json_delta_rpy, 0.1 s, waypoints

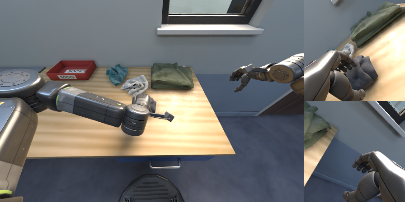R 562 -459 922, 17 -3 -98, 97 -17 18, 63, tips 15 8 124, 21 86 125, 4 86 125, -12 86 122, -28 88 110. L 467 11 856, 29 -2 -96, -95 7 -29, 61, tips 15 -9 124, 21 -85 125, 4 -85 125, -13 -86 122, -28 -87 109. Base. Head -2 39. Camera 157 -5 1264, 66 -3 -75, -4 -100 0

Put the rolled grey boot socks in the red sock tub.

{"right": {"position": {"x": -0.2, "y": -0.6, "z": 0.2}, "rotation": {"roll": 0.0, "pitch": 0.6, "yaw": 0.5}, "grip": 0.66, "index": {"index_x": -0.1, "index_y": 0.4, "index_z": -0.1}, "middle": {"middle_x": 0.0, "middle_y": 0.2, "middle_z": 0.0}, "ring": {"ring_x": 0.0, "ring_y": 0.2, "ring_z": 0.0}, "little": {"little_x": 0.3, "little_y": -1.0, "little_z": -0.1}}, "left": {"position": {"x": 2.9, "y": -1.0, "z": -11.0}, "rotation": {"roll": -0.2, "pitch": 1.2, "yaw": -0.3}, "grip": 0.64, "thumb": {"thumb_x": 0.1, "thumb_y": 0.6, "thumb_z": 0.0}, "index": {"index_x": -0.1, "index_y": -0.4, "index_z": 0.0}, "middle": {"middle_x": 0.0, "middle_y": -0.2, "middle_z": 0.0}, "ring": {"ring_x": 0.0, "ring_y": -0.2, "ring_z": 0.0}, "little": {"little_x": 0.1, "little_y": 0.0, "little_z": 0.0}}, "base": {"forward": 0.5, "left": 0.0, "turn_left": 0.0}, "head": {"pan": 0.1, "tilt": -0.1}}
